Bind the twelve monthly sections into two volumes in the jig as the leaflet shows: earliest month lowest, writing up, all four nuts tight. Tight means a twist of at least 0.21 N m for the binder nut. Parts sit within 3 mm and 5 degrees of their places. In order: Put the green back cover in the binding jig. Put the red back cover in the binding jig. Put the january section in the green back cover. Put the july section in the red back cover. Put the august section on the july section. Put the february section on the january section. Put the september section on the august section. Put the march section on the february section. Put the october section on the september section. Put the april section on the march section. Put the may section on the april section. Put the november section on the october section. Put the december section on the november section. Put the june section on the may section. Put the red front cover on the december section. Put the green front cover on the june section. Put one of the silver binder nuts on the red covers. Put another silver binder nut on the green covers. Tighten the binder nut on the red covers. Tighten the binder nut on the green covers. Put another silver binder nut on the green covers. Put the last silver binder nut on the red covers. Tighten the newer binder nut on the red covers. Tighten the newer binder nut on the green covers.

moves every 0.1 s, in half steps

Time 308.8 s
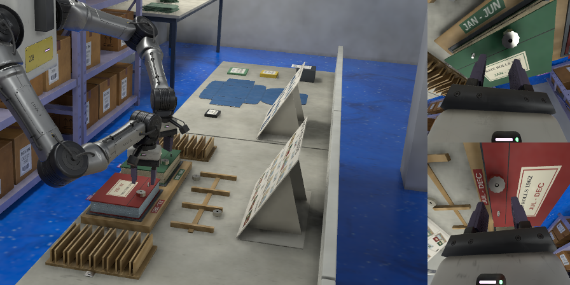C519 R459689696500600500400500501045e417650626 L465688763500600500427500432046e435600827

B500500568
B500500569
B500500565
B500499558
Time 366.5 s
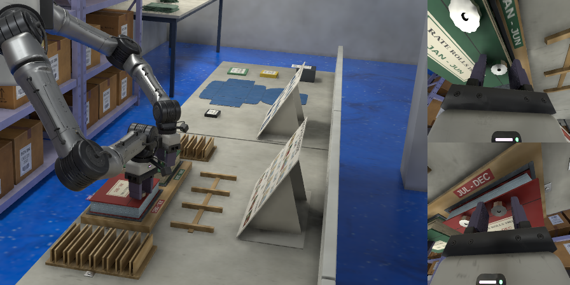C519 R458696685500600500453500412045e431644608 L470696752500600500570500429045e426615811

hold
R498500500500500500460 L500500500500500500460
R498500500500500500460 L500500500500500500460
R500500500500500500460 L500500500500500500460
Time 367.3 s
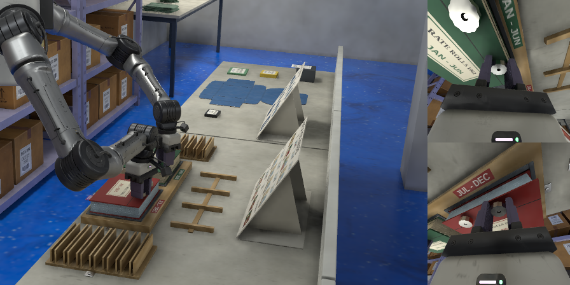C519 R458696685500600500453500412027e431644608 L470696752500600500570500429027e426615811

hold
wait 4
R500500500500530500500 L500500500500530500500
R500500502500560500500e483516507 L500500500500560500500
R500500502500584500500 L500500500500582500500
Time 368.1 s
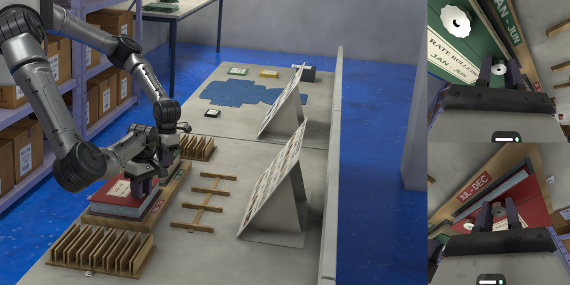C519 R458696685500600500435500424027e429645609 L470696752500600500554500416027e426614811

R500500502500590500500 L500500500500590500500
R500500502500576498500 L500500500500578500500e512480495
R502500502500552498500 L502500500500554500500
R502500500500528500500 L502500500500528500500
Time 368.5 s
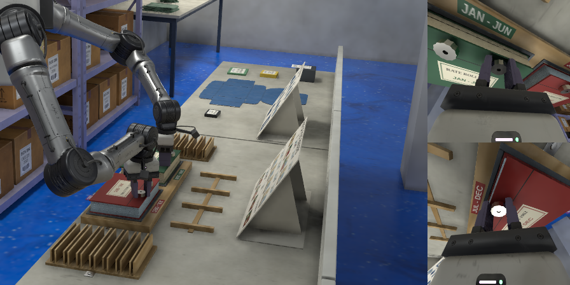C519 R458696685500600500407500463026e423650611 L470696752500600500507500400027e429611810

hold
hold
hold
hold
R502500500500518500500 L500500500500516500500
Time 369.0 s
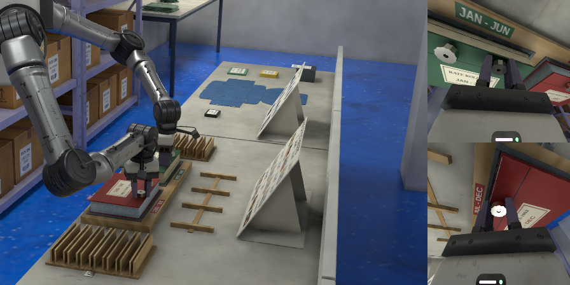C519 R458696685500600500405500470026e422650611 L470696752500600500500500400026e429610810

R502500500500532500500 L500500500500530500500
R502500502500532500500 L500500500500530500500
R502500502500524500500 L502500500500524500500
R502500500500514500500e500502500 L502500500500516500500
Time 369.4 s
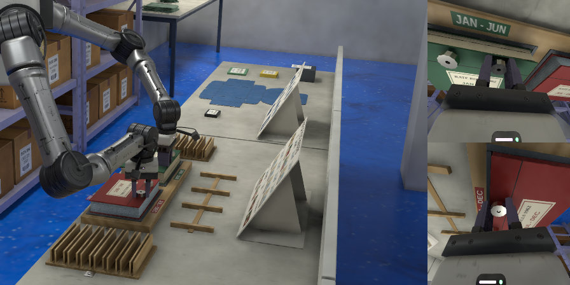C519 R458696685500600500401500489027e420653613 L470696752500600500482500402027e429610810

hold
hold
hold
hold
R502500500500502498518 L500500500500502500518
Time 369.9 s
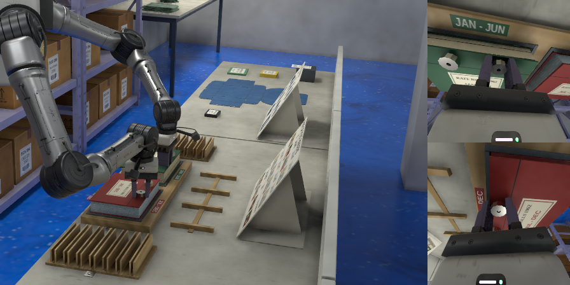C519 R458696685500600500400500491027e420652613 L470696752500600500479500402027e429610810

hold
hold
hold
hold
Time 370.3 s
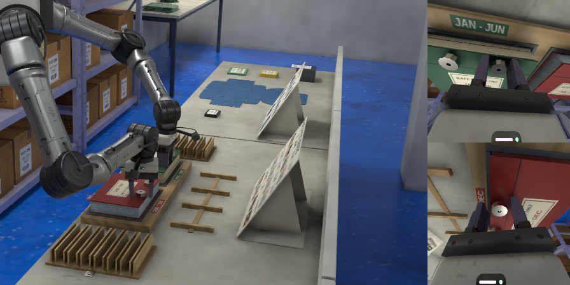C519 R458696685500600500400500492045e420652613 L470696752500600500479500402041e429610810

hold
hold
hold
R500496500500498500500 L500496500500498500500
R500490500500494500500 L500490500500494500500
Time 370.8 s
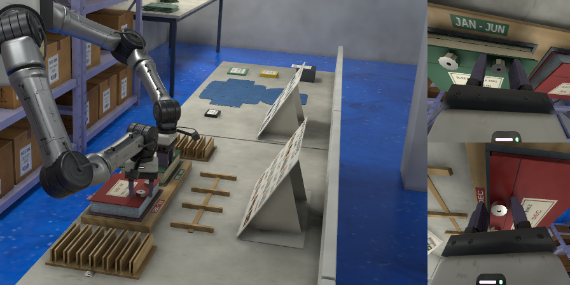C519 R458695685500600500400500491045e420652613 L470695752500600500480500402045e429609810

R502480498500488500500 L504480502500490500500
R504468494500482500500 L508468505500484500500
R509454485500476500515 L515454509500478500515
R518444471500470502500 L527444516500474500500
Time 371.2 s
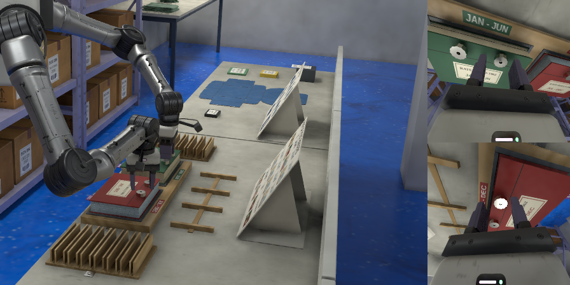C519 R459689684501600500402501479045e423650610 L472689753500600500490500400045e429606812

R527438460500468502500 L540438525500472500500
R534434450500466500500 L552434532500472500500e507458513
R536438447500468500500 L553436536500472500500
R534444450500472500500 L550444534500476500500
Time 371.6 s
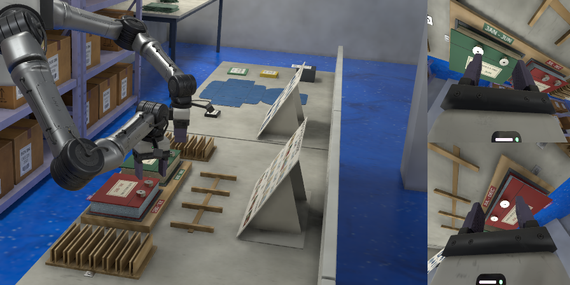C519 R467674672500600500412500453060e429640601 L483674760500600500514500401060e430598815

R525456462500478500500 L538458527500482500500
R516472475500486500500 L525472516500488500500
R509486487500492500500 L513484509500492500500
R504494494 L506494504
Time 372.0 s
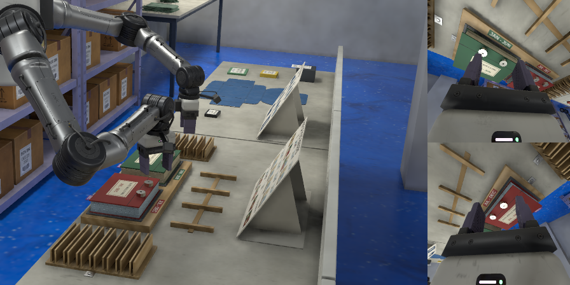C519 R470668668500600501417501445060e431635597 L488668764500600500522500402060e431595816

hold
L500500500
hold
hold
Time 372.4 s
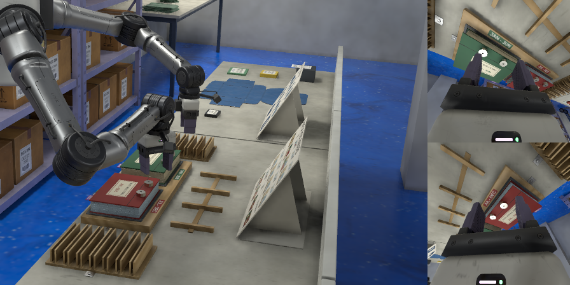C519 R470668668500600500417501445060e431635596 L488668764500600500522500402060e431595816

hold
hold
hold
hold
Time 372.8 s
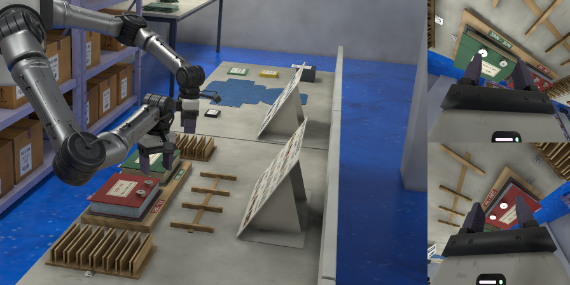C519 R470668668500600500417501445060e431635596 L488668764500600500522500402060e431595816

done
